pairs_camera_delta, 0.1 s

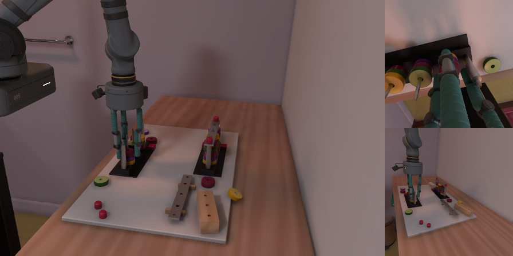R -186 65 975, -2 93 38, 34 36 -87, 42. Base. Camera 504, 3 -93 -38

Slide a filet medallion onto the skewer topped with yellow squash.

position x=+1 y=-18 z=-7 | base forward=+0 left=+0 turn_left=+0.0
